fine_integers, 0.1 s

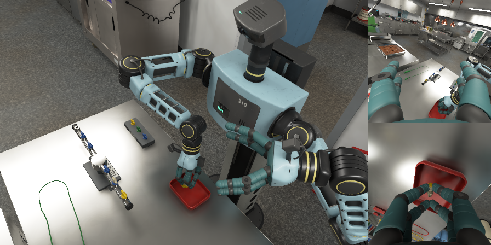R 338 46 897, 21 24 -95, -92 -27 -27, 0, tips 19 -6 131, 19 10 131, -19 5 130, -19 -5 130. L 414 231 1291, 60 -78 -19, -74 -63 24, 112, tips 19 66 131, 19 -66 131, -19 -66 131, -19 66 131. Base. Camera 723 439 1738, -47 -53 -70, -79 61 6
33776,4583,89747,-22724,16623,-382,20,1860,-625,13073,1857,1016,13131,-1857,534,13001,-1857,-535,12988,41365,23145,129091,18899,-6578,13818,11170,1858,6612,13103,1857,-6615,13100,-1857,-6615,13100,-1857,6616,13100,0,0,0

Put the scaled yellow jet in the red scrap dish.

33760,4544,88709,-22722,16632,-397,0,1861,501,12552,1857,-1078,12077,-1857,-1057,12092,-1857,1080,12167,41361,23171,129085,18897,-6587,13829,11170,1858,6612,13103,1857,-6616,13100,-1857,-6616,13100,-1857,6616,13100,0,-2,1
